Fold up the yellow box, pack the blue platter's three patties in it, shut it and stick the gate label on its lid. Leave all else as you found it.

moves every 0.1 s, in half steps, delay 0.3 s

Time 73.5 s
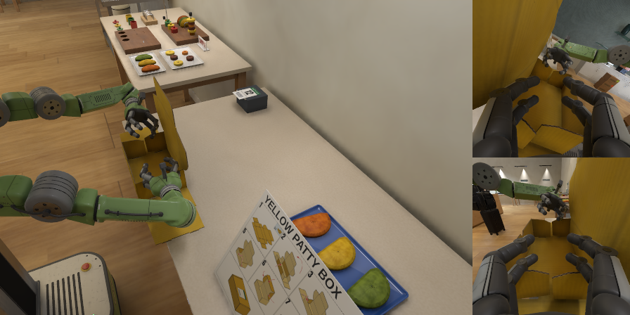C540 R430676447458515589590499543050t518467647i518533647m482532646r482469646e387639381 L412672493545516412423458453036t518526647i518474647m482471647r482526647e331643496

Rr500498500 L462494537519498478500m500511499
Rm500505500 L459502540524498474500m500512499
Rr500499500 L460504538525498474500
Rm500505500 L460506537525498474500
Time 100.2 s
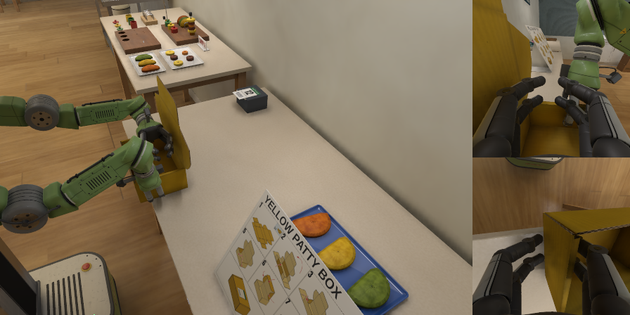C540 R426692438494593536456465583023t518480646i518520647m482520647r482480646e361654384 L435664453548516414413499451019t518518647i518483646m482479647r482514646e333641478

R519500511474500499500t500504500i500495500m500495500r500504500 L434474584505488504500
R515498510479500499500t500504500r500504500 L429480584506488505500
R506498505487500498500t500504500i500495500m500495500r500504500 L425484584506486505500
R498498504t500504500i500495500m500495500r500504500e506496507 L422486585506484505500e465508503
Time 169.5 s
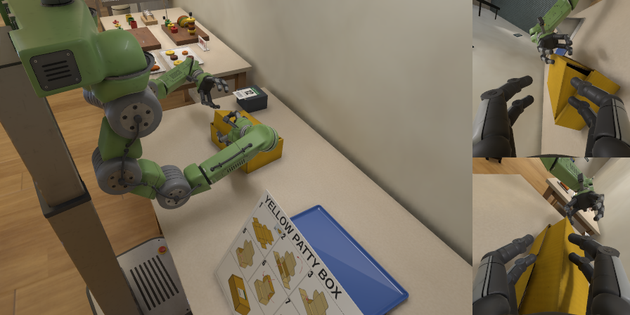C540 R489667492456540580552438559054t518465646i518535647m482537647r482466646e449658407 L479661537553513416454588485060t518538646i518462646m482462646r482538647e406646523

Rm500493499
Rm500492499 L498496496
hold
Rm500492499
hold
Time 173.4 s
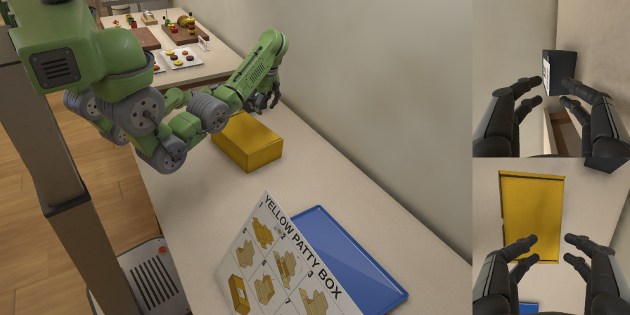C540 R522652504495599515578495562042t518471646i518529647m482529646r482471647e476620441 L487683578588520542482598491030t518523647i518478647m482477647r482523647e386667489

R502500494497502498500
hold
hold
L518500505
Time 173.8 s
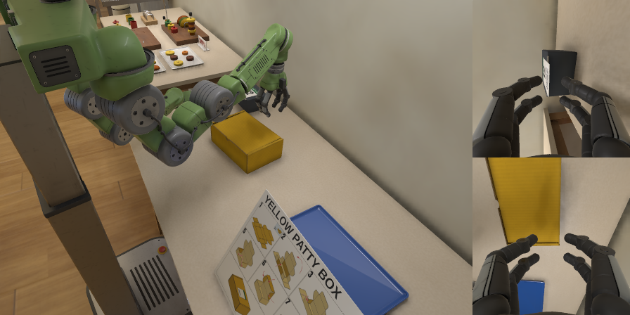C540 R529651499499600500582501558042t518471646i518529647m482529646r482471647e478612445 L488684578588521542482598491030t518523647i518478647m482477647r482523647e386667489

L536502515
L542502519
L538500516
L526500511
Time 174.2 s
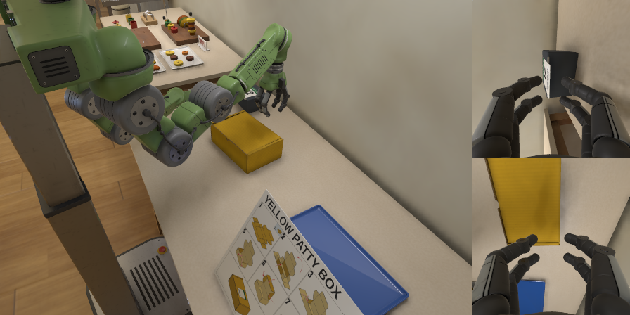C540 R528651499500600500582500557042t518471646i518529647m482529646r482471647e478612445 L490683579589520542482598491030t518523647i518478647m482477647r482523647e387667490

L517498504
R498498496
hold
hold
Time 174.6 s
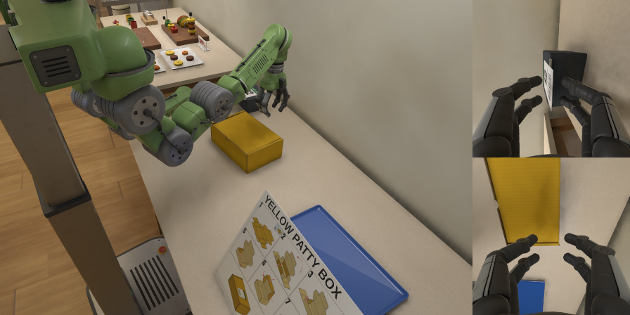C540 R528651499500600500582500557042t518471646i518529647m482529646r482471647e478612445 L497684583589521542482598491030t518523647i518478647m482477647r482523647e393666496

Lt500497500i500503500m500503500r500497500
Lt500495500i500505500m500505500r500495500
Lt500495500i500506500m500505500r500495500
Lt500495500i500506500m500505500r500495500
Lt500495500i500506500m500505500r500495500
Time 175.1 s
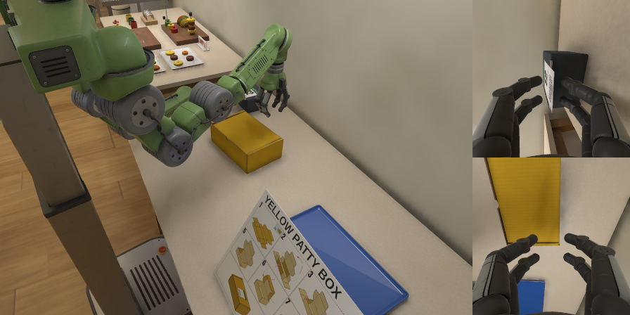C540 R528651499500600500582500557042t518471646i518529647m482529646r482471647e478612445 L498684583589521542482598491027t518522647i518479647m482478647r482522647e393666497

Lt500495500i500506500m500505500r500495500
Lt500495500i500506500m500505500r500494500
Lt500495500i500506500m500505500r500494500
Lt500495500i500506500m500505500r500494500
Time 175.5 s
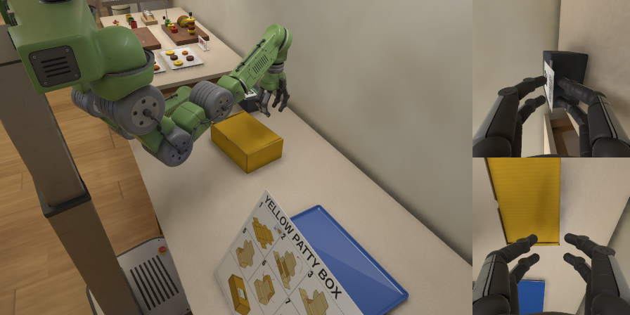C540 R528651499500600500582500557042t518471646i518529647m482529646r482471647e478612445 L498684583589521542482598491014t518515647i518486647m482484647r482516647e393666497

Lt500495500i500506500m500506500r500494500
Lt500495500m500506500r500494500
Lt500499500i500502499m500502499r500498499
Lt500494497i500511494m500509495r500490495
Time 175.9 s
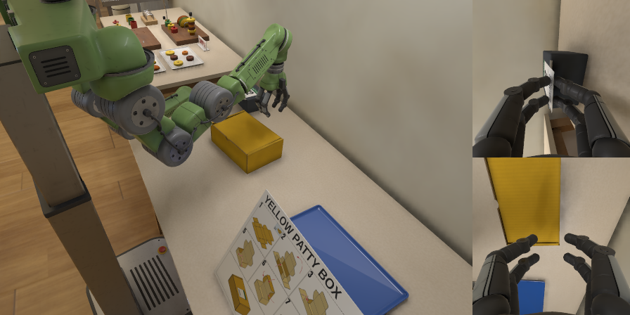C540 R528651499500600500582500557042t518471646i518529647m482529646r482471647e478612445 L498684583589521542482598491003t518510647i518491647m482489647r482510647e393666497

Lt500488493i500520489m500518490r500481489
Lt500484491i500525486m500523487r500476486
hold
hold
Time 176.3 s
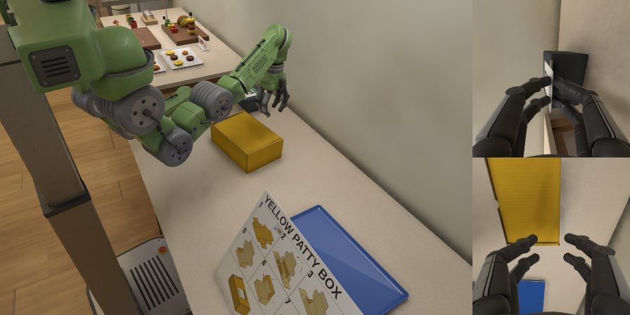C540 R528651499500600500582500557042t518471646i518529647m482529646r482471647e478612445 L498684583589520542482598491000t518507646i518494647m482493646r482507647e393666497

L492498494
L482494490
L468488483
L459476479r500479488
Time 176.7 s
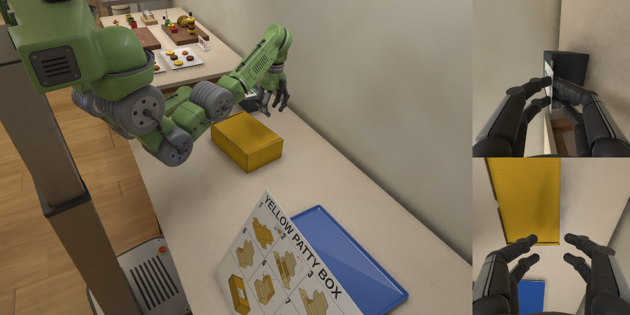C540 R528651499500600500582500557042t518471646i518529647m482529646r482471647e478612445 L498684583589520542482598491000t518506646i518495646m482494646r482505646e393666497

L454460478
L453448477
L454434478
L464426475502500501500
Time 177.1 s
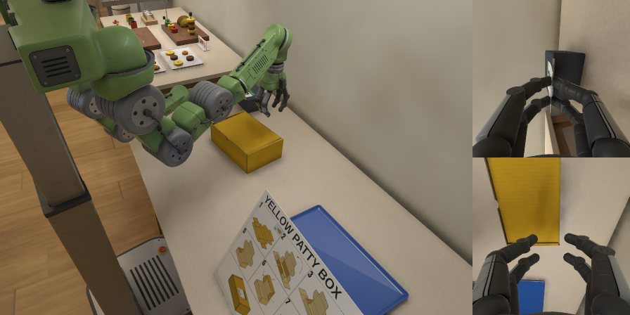C540 R528651499500600500582500557042t518471646i518529647m482529646r482471647e478612445 L491681580588521542482598491000t518506645i518495646m482494646r482505646e389666493

L502434458505500511500
L540446438507500522500
L554452425506498526500
L547454418505498528500
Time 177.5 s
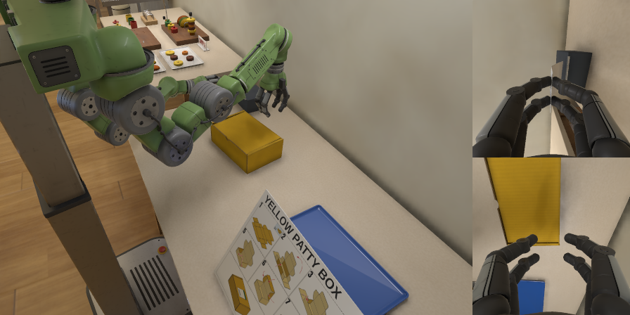C540 R528651499500600500582500557042t518471646i518529647m482529646r482471647e478612445 L483667574588522542480598491000t518506645i518495646m482494646r482505646e384665486

L534458412501498530500
L520464407495498528500
L502470405490496525500
L495478402488496521500
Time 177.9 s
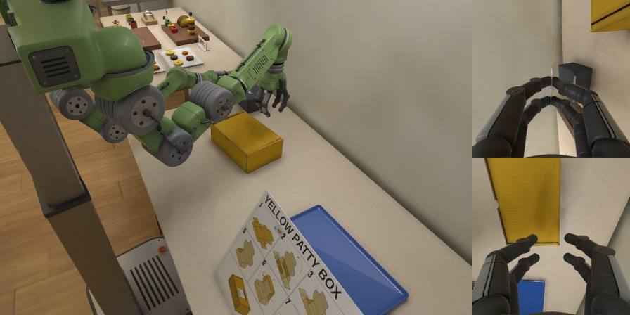C540 R528651499500600500582500557042t518471646i518529647m482529646r482471647e478612445 L492659561583535544464593495000t518506645i518495646m482494646r482505646e384660485

L494488399488496511500
L500496398490494500500
L504504399495494494500
L510506398496492488500
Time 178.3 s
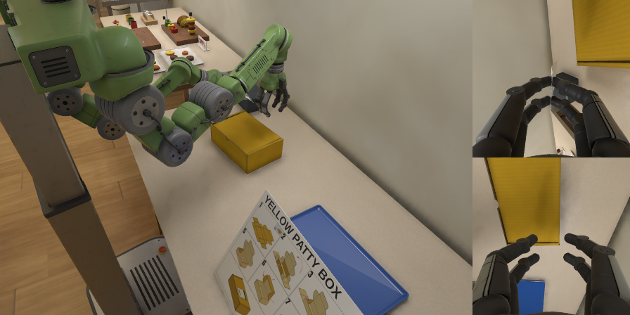C540 R528651499500600500582500557042t518471646i518529647m482529646r482471647e478612445 L494653538573553544447584488000t518506645i518495646m482494646r482505646e385656484

L512510397497492483500
L514512398498492479500
L519512399499490477500
L518512406501490477500
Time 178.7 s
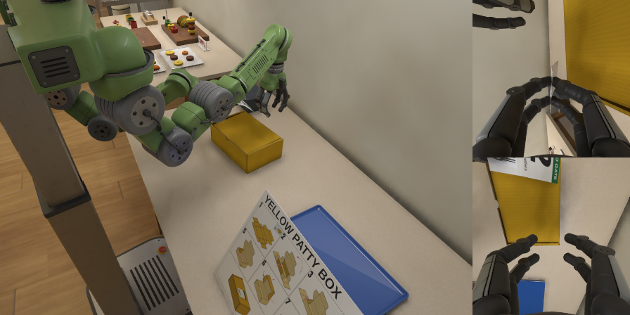C540 R528651499500600500582500557042t518471646i518529647m482529646r482471647e478612445 L495653517573550546453586482000t518506645i518495646m482494646r482505646e381656482

L510508439501494484500
hold
hold
hold
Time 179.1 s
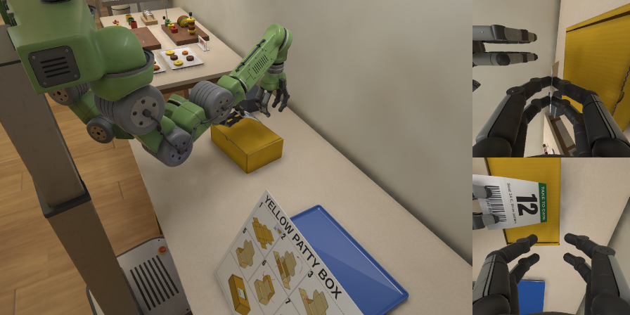C540 R528651499500600500582500557042t518471646i518529647m482529646r482471647e478612445 L499656497577538552468593479000t518506645i518495646m482494646r482505646e381658483

hold
hold
L500500500
L499500502
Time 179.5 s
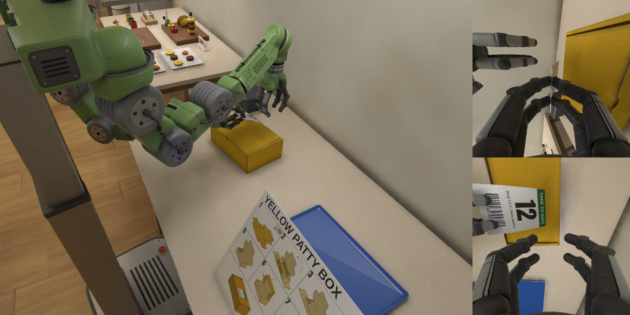C540 R528651499500600500582500557042t518471646i518529647m482529646r482471647e478612445 L499656496577537552469593479000t518506645i518495646m482494646r482505646e381659483

hold
hold
hold
L500532500
R496502502 L503564499499500502500i500524486m500521489
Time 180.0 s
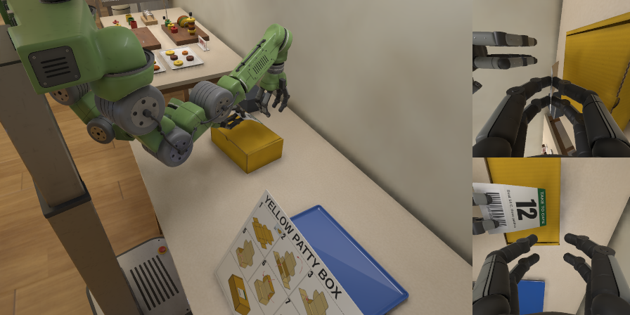C540 R528651499500600500582500557042t518471646i518529647m482529646r482471647e478612445 L499656496577537552469593479000t518506645i518495646m482494646r482505646e381659483

R486520527 L499564497495500507500
R475540551 L495544497492500512500
R472558556 L492532497488500518500
R474568548 L492520497486500520500
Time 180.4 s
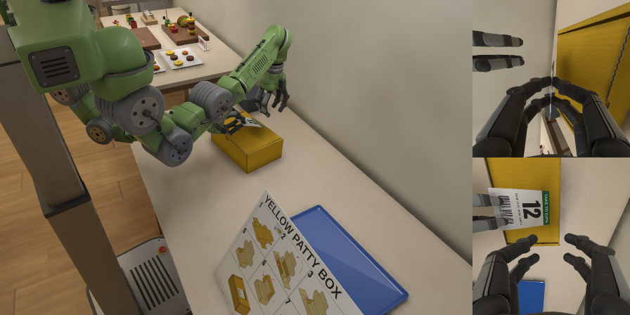C540 R528652499500600500582500557042t518471646i518529647m482529646r482471647e478612445 L499665496577539551468592478000t518506645i518495646m482494646r482505646e379660483

R483578532501502498500 L495508497491500513500
R491580516 L498502496
R495562504e497544501 L499498497499500502500
R497540498 L499498497
